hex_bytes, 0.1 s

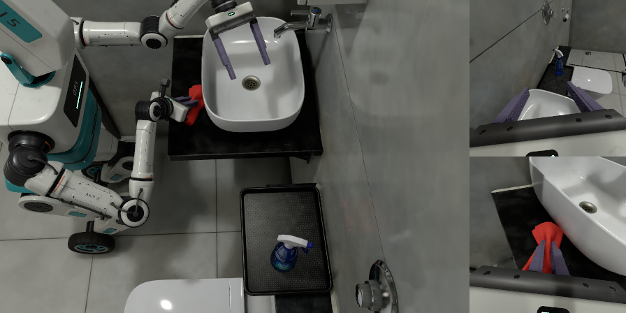R -169 1133 827, 41 67 62, 83 0 -55, 16. L 28 865 747, 37 62 -69, -88 0 -47, 100. Camera 1912, -1 88 47, 100 2 0

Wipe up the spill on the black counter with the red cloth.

7DC8327DB800800800EE880080080080080080038E
